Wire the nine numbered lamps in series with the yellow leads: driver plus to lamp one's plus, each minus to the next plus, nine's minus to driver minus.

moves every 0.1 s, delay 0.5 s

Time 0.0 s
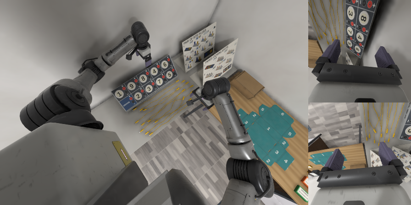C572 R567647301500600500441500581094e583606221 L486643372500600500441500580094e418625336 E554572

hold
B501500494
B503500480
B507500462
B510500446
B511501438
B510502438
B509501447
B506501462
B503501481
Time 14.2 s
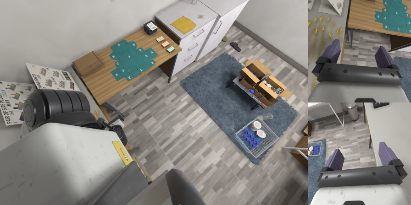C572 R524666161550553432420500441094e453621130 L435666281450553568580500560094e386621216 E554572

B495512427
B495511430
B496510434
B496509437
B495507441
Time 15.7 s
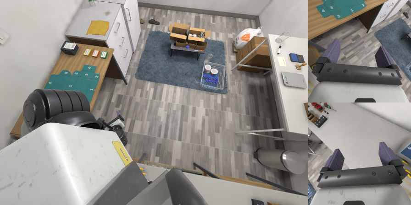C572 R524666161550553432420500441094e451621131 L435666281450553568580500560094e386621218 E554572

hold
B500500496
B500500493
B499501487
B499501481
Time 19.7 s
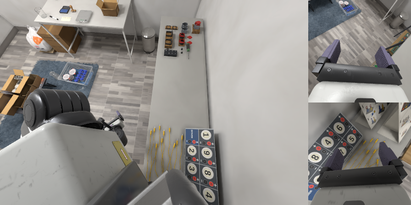C572 R524666161551553432420500441094e449621132 L435666281450553568580500560094e385621219 E554572

B496491435
B496492438
B497492442
B498493446
B498494451
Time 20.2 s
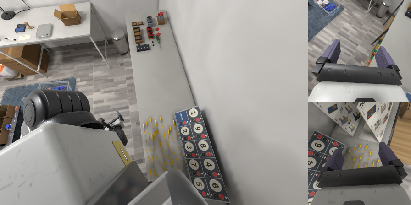C572 R524666161550553432420500441094e451621132 L435666281450553568580500560094e385621217 E554572

B499495456
B499495461
B499496465
B500496470
B500497475
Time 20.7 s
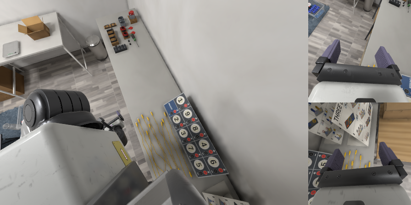C572 R524666161550553432420500441094e451621132 L435666281450553568580500560094e385621218 E554572

B499498480
B500499485
B500499491
B500499496
hold
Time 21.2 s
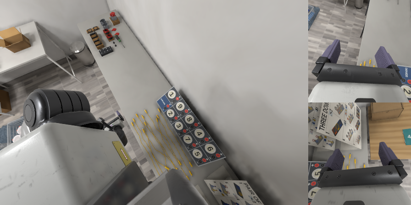C572 R524666161550553432420500441094e450621132 L435666281450553568580500559094e385621218 E554572

hold
hold
hold
hold
hold
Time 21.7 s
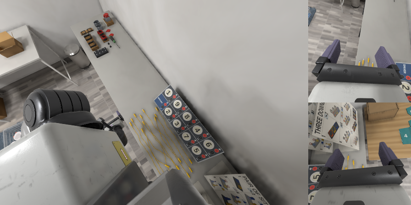C572 R524666161550553432420500441094e449621132 L435666281450553568580500559094e385621219 E554572

R500505500e500505500 L500505500e500505500
R500513500e500513500 L500513500e500513500
R500520500e500520500 L500520500e500520500
R500523500e500522500 L500523500e500522500
R500522500e500522500 L500522500e500522500
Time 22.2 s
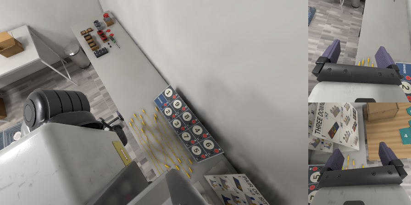C572 R524666161550553432419500441094e450621132 L435666281450553568580500559094e385621219 E554572

R500517500e500519500 L500517500e500519500
R500508500 L500508500
hold
hold
hold
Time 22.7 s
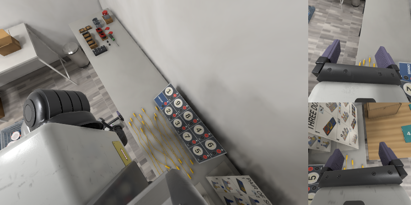C572 R524667161550553432419500441094e450621132 L435667281450553568580500559094e385621219 E554572

hold
E498504
E481502
E452499
E419495
E396491
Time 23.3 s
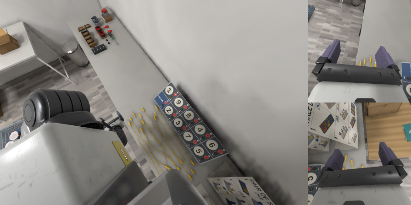C572 R524666161550553432420500441094e450621132 L435666281450553568580500559094e385621219 E554572

E392488
E410490
E443494
hold
hold
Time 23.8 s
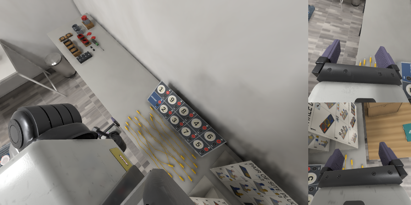C570 R548667171570553452443500418094e487621120 L425666257430553548557500582094e398621182 E535570

hold
hold
hold
hold
R498503506500500500460 L504505500500503500460
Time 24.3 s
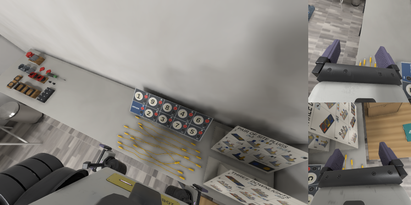C569 R563667184580553471465500406094e517622119 L422667236421553529534500594094e415622157 E520569

R496507515500500500460 L508512499500506500460
R494514528500501500460 L515521499500511500460
R491520537500501500460 L520529499501515500500
R489523544500501499460 L524535498501518501500
R488524547500500499460e499535544 L526537497500519501460
R489525548500500500460e509536545 L526538497500520500460
R490525547500501500466e515533545 L525538498500519500460
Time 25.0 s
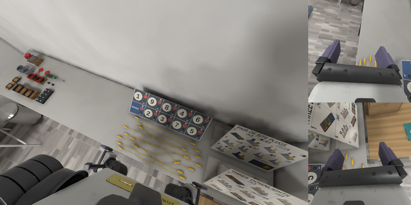C569 R562669188580553471466500406085e515627125 L425670236422553534540500592094e414622157 E520569

R489526545e512527545 L523538498500519500460
R489527543e510523545 L523539498500520500500
R490529542500501500500e510520545 L523540498500520500500
R490530542e512518547 L523540498500519500500
R490531543e514516549 L522538498500518500500
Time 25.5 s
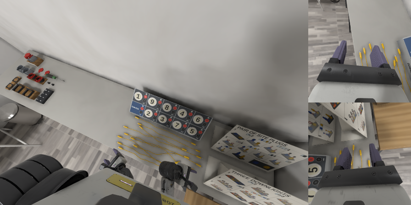C569 R557681212580552469464500407040e516645148 L437688234437551558568500574055e410627163 E520569

R490532542500500500500e513513551 L520535497500517500500
R490531541500501500500e514509552 L515527497500513500500
R491528538500501500500e513506550 L510518499500509500500
R493520529e512503539 L505509500500505500500
R495514518e510501526
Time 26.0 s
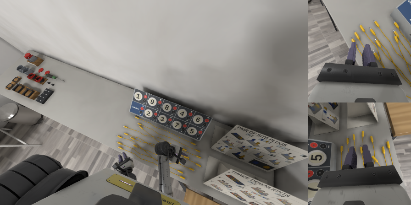C569 R551696234580551468463500407020e522655172 L449709233460550577589500546020e409636173 E520569

R498507507e506500512
Re502501503
R500500500500500500500
hold
hold
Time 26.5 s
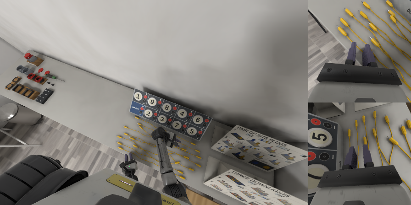C569 R546710254580550467462500408020e528658195 L455720233474550583596500530020e410641178 E520569

hold
R506501500500498500505 L498497505500497500503
R513503500500496500500e503501493 L494494511500494500500
R526505499500492499500e508502488 L489490520500490500500
R534507500500489499500e518503484 L484486527500486500500
R540508500499487499500 L482483533501483500500
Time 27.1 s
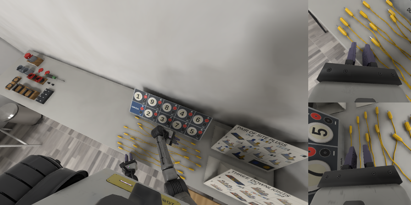C569 R546711254580550467462500408020e529658196 L455719232474550583595500530020e410640178 E520569

R541508501499486499500 L482482535501481500500
R541508500500486499500 L480482535501481501500
R539508500500487499500 L479482534501481501500
R535509500500488499500 L481483534501482501500
R529510501500490499500 L482483534501482501500
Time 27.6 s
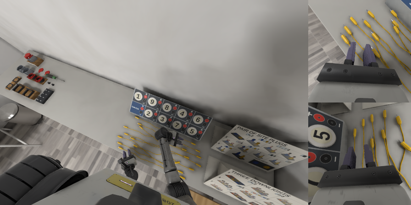C569 R560713254585549479476500403025e536660190 L449714244458550576588500548023e411641178 E520569

R518509500500494500500 L481482533500482501500
R507506500500497500500 L481482533500481500500
R504504500 L482482534501482500500
L485484531501483501500
L488488523501487501500
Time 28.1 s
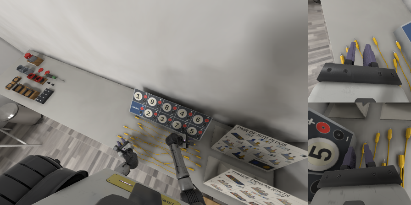C569 R578717254588547497497500400025e551660183 L440705260437548560569500572023e419645182 E520569

L493492515500492500500
L497496507
L499499502500499500500
hold
hold
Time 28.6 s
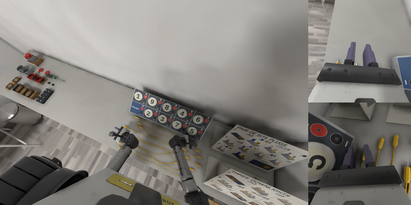C569 R580719254588547501501500400024e553660182 L430697276420547537543500590023e429652192 E520569

hold
hold
L501500501
L502500502
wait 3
R502501501500500501532
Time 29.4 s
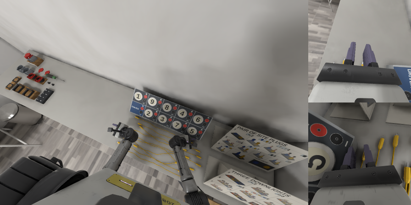C569 R580719254588547501501500400024e553660182 L429695279419547534538500592023e430653193 E520569

hold
hold
hold
hold
hold
hold
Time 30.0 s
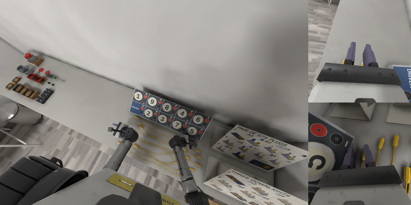C569 R580719254588547502502500400024e553660182 L429695279419547534538500592023e430653194 E520569

R503501515500499501500
hold
hold
R503501514499498501473
R503501513
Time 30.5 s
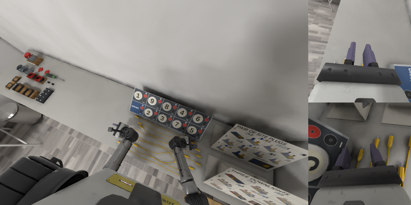C569 R580719251589546500500500400052e553660181 L429696278419548533538501592023e430653194 E520569

R504502512
R504503511
R504503508499500501500
R504504500
R502506496
R499508496
R498510499500500501500
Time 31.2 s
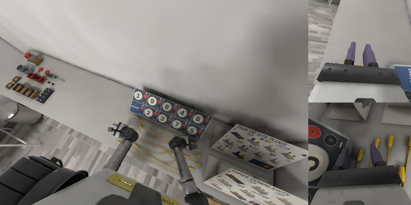C569 R581719252589546501500501400036e553660181 L429695279419547534538500592023e430653194 E520569

R499510500
R500507500
hold
R500503500500500500475
hold
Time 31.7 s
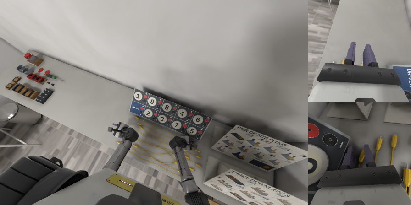C569 R581722252589547500500500400025e553660182 L429695279419547534538500592023e430653194 E520569

hold
R500503500500500501500
hold
hold
hold
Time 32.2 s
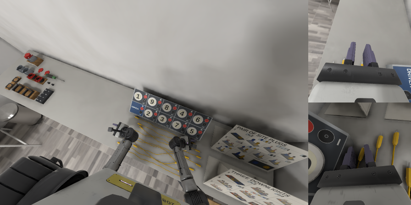C569 R581724252589546500500500400025e552660183 L429695279419548534538500592023e430653194 E520569

hold
R499498498
R496491497
R492479496
R488471494500500501500
R480468487500501502500
R473467478500502503500
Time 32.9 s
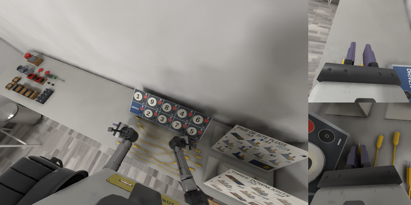C569 R581724252589547500499500400011e552660183 L429695279419548534538500592023e430653194 E520569

R468469472500502505500
R466470469500502505500
R465470468500502506500 L500500500
R463470467500503506500e467487464
R463469467500503506500e454482462
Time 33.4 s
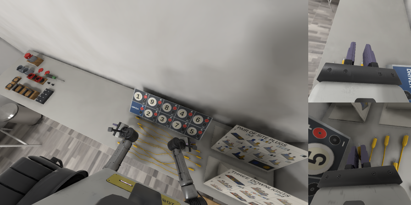C569 R573710246587550499499500400011e550659172 L429695279419548534538500592023e430653194 E520569

R464469466500503506500e453478463
R472469467501503506500e459474464
R483470467501502505500e467472465
R497473470500502505500
R507479474500502504500
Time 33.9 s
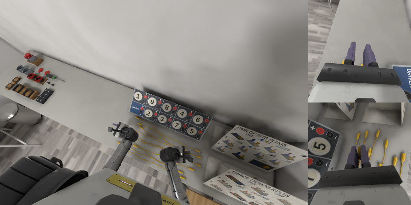C569 R555694230580560496495500400011e536652153 L429695279419548534538500592023e430653194 E520569

R511492483500501503500
R507508490
R503528495
R502543497
R503550497
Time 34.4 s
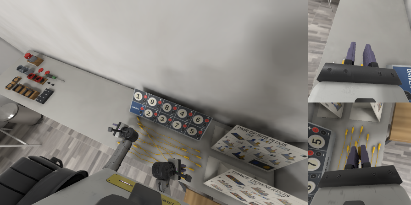C569 R548680214574567494491500400011e523640136 L429695279419547534538500592023e430653194 E520569

R503548497
R502538497
R501525498
R500512499
R500504500
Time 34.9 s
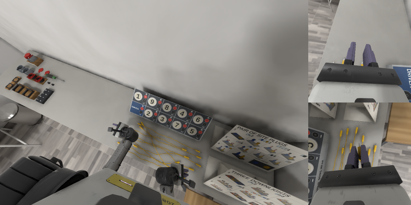C569 R550695211573568493491500400011e527641136 L429695279419548534538500592023e430653194 E520569

hold
hold
L503501501500502500497
L507502502500506500500
L514503503500511500500
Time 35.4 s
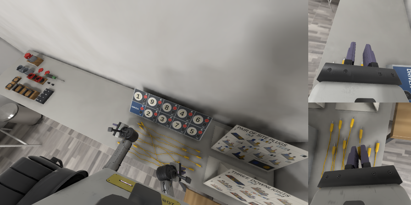C569 R551707210573568493491500400011e529643138 L429695279419548534538500592023e430653194 E520569

L519504504500514500500
L522506505500516500500
L523506506500518500500
L524506506500519500500
L524506505500519500500
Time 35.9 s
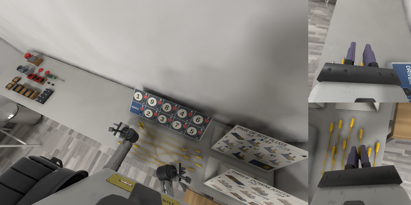C569 R551707210573568493491500400011e529643138 L433696280423547542548500588020e428653193 E520569

L525506505500518500500e485500507
L525506505500518500500e486500508
L525506506500519500500
L524506505500519499500
L524507503500518499500
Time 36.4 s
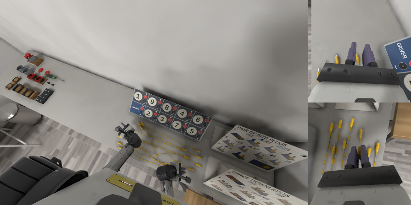C569 R551707210573568493491500400011e529643138 L444699283438547563571500570020e423652194 E520569

L524508503500518500500
L524508502500518500500
L524508502500519500500
L524508501500519500500
L524509502500518500500
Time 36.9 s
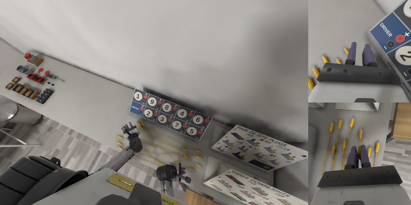C569 R551707210573568493491500400011e529643138 L457702285462547579590500543020e416653198 E520569

L522510502500518499500
L520511503500518499500
L514514505500518500500
L509517507500517500500
L503517507500514500500
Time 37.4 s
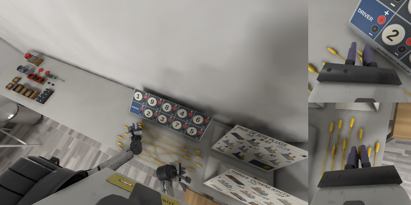C569 R551707210573568493491500400011e529643138 L470707286489547588599500512020e411653205 E520569

L500516505500510500500
L499511503
L499507502
hold
hold
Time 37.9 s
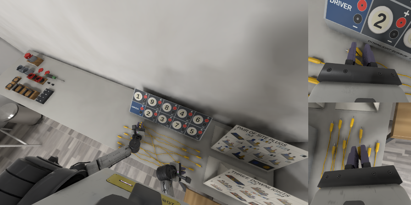C569 R551707210573568493491500400011e529643138 L476714289516547587598500482020e406654214 E520569

hold
hold
hold
L499500499
hold
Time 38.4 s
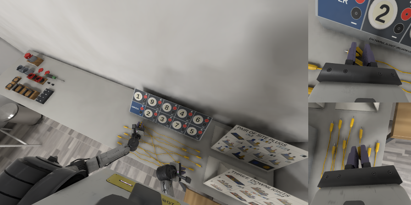C569 R551707210573568493491500400011e529643138 L476718290520547586597500478020e405654217 E520569

hold
hold
L500500500500501500536
hold
hold
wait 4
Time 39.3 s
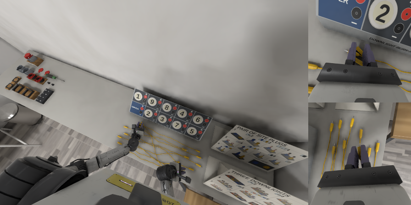C569 R551707210573568493491500400011e529643138 L475718289520547586597500477020e405653217 E520569

hold
hold
hold
L499500499500500500474
L499500498
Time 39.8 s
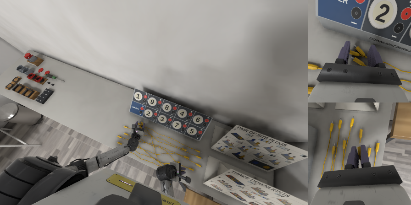C569 R551707210573568493491500400011e529643138 L476718289520547586597500477056e405653217 E520569

L498500497500499500500
L498500496
hold
hold
hold
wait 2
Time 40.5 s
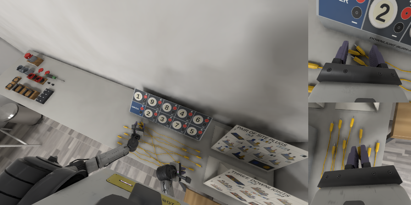C569 R551707210573568493491500400011e529643138 L475718289520547586597500478047e404653216 E520569

hold
L500500500500500500526
hold
hold
hold
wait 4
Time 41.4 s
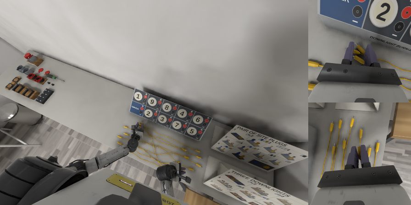C569 R551707210573568493491500400011e529643138 L475718288520547586597500478030e404653216 E520569

hold
hold
L500500500500498500465
L500500501500495500500
L501500501500490500500
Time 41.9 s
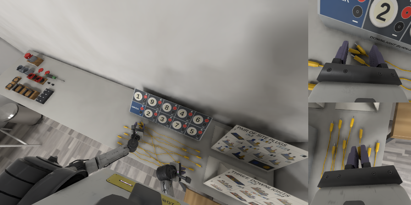C569 R551707210573568493491500400011e529643138 L475718288520547586597500478056e404653216 E520569

L501500502500486500500
L502500501500484500500
L502500501500482500500
L501500502500481500500
L502499502500482500500
L501499501500482500500
L501500501500482500500
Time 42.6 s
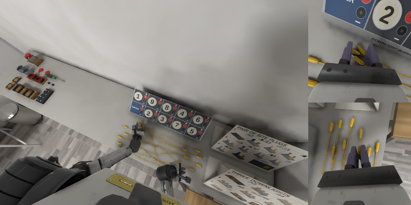C569 R551707210573568493491500400011e529643138 L475718289506547588600500493028e412655212 E520569

L501500501500482500500
L502500501500482500500
L501500501500482500500
L502500500500482500500
L502500499500483500500
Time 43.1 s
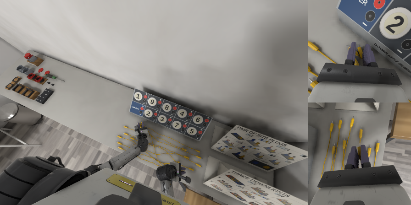C569 R551707210573568493491500400011e529643138 L476718289475547585596500529021e428658209 E520569

L502499499500484500500
L501500500499488500500
L501500501499492500500
L500500500
hold
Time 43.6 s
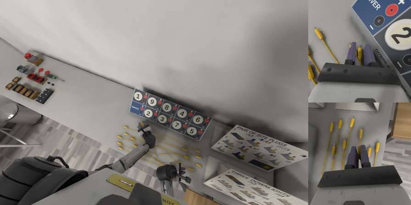C569 R551707210573568493491500400011e529643138 L476718290451547574583500555021e444658210 E520569

hold
L500505503500498500500
L501510505500497500500
L502512505500497500500
L502511503500498500500
